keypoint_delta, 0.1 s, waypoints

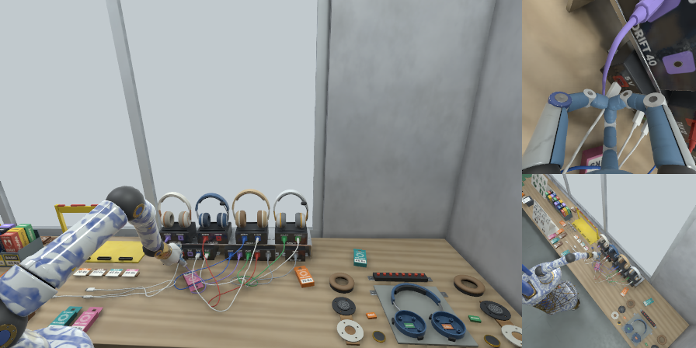R -397 749 1031, 9 72 69, 93 -31 21, 1, tips 0 -9 131, 5 3 129, -8 7 133. Base. Camera 784, -1 33 94, 100 4 0

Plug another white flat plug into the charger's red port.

R498501505496500500506496502t500515490i484489485m521486480 B500500500
